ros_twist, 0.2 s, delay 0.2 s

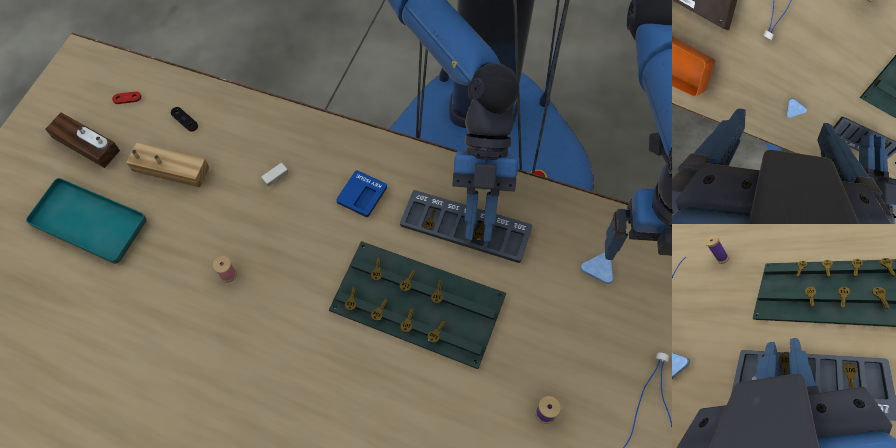R 537 -20 45, 75 -2 -66, -4 -100 0, 17. L 605 205 159, 0 0 -100, 0 -100 0, 94. Camera 1061 -66 1083, -44 -16 -88, -13 99 -11

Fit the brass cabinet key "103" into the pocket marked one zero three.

right_twist: {linear: {x: -0.004, y: 0.006, z: -0.023}, angular: {x: 0.00, y: 0.00, z: 0.00}}
right_gripper: {position: 0.015}
left_twist: {linear: {x: 0.000, y: 0.000, z: 0.000}, angular: {x: 0.00, y: 0.00, z: 0.00}}
left_gripper: {position: 0.094}
